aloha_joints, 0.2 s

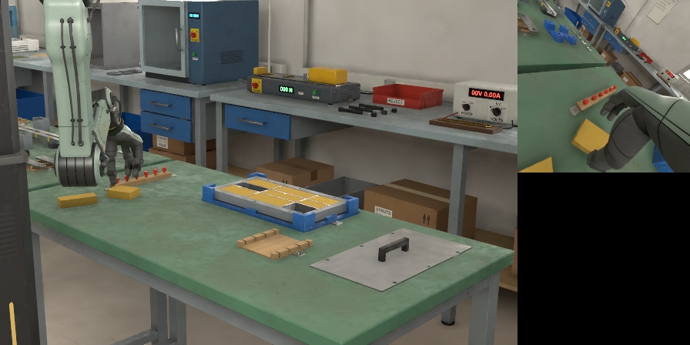R joints -59 -1 112 -15 -78 24, 358 398 65, 0 -1 -100, 83 56 0, 76, tips 19 8 149, 31 104 150, 8 104 150, -13 48 80. Torso joints 751. Base. Camera -479 -1552 624, 54 80 -26, 83 -56 0
[-1.035, -0.010, 1.948, -0.270, -1.353, 0.413, 0.66, 0.019, 0.008, 0.149, 0.031, 0.104, 0.150, 0.008, 0.104, 0.150, -0.013, 0.048, 0.080, 0.751, 0.000, 0.000, 0.000]

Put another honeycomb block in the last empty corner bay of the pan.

[-1.033, -0.017, 1.927, -0.266, -1.323, 0.421, 0.67, 0.019, 0.008, 0.149, 0.031, 0.104, 0.150, 0.008, 0.104, 0.150, -0.013, 0.048, 0.080, 0.751, 0.000, 0.000, 0.000]
